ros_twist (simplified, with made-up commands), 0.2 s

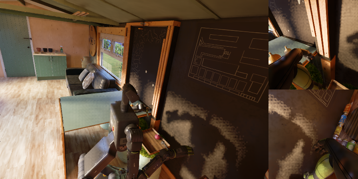R 488 -281 930, 77 7 -63, 63 -19 75, 70, tips 15 4 124, 21 89 125, 4 90 125, -12 90 122, -28 92 108. L 477 418 871, 48 -3 -87, -39 -90 -18, 84, tips 15 3 125, 23 -96 125, 6 -96 126, -10 -40 66, -22 -39 59. Base. Camera -279 -902 1761, 35 86 -37, 94 -33 11

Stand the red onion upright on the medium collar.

right_twist: {linear: {x: 0.002, y: -0.002, z: -0.001}, angular: {x: 0.00, y: 0.00, z: 0.00}}
right_gripper: {position: 0.070}
right_thumb: {thumb_x: 0.000, thumb_y: 0.000, thumb_z: 0.000}
right_index: {index_x: 0.000, index_y: 0.000, index_z: 0.000}
right_middle: {middle_x: 0.000, middle_y: 0.000, middle_z: 0.000}
right_ring: {ring_x: 0.000, ring_y: 0.000, ring_z: 0.000}
right_little: {little_x: 0.000, little_y: 0.000, little_z: 0.000}
left_twist: {linear: {x: 0.099, y: -0.214, z: -0.119}, angular: {x: -0.02, y: 0.02, z: -0.31}}
left_gripper: {position: 0.085}
left_thumb: {thumb_x: 0.000, thumb_y: 0.000, thumb_z: 0.000}
left_index: {index_x: 0.000, index_y: 0.000, index_z: 0.000}
left_middle: {middle_x: 0.000, middle_y: 0.000, middle_z: 0.000}
left_ring: {ring_x: 0.000, ring_y: 0.000, ring_z: 0.000}
left_little: {little_x: 0.000, little_y: 0.000, little_z: 0.000}
cmd_vel: {linear: {x: 0.000, y: 0.000}, angular: {z: 0.00}}
